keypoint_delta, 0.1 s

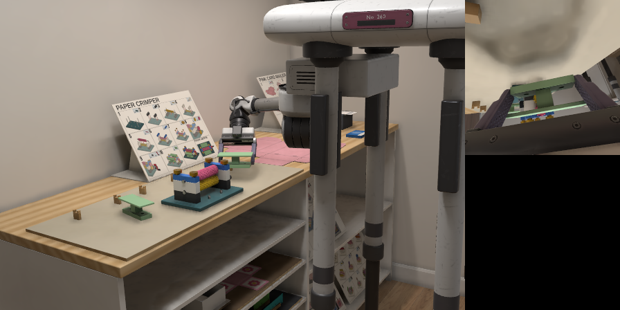R -5 451 1787, -11 71 -70, 99 0 -15, 99. Base. Camera 1381, -1 23 97, 100 4 0

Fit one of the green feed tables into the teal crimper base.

R473453487527500485510500511
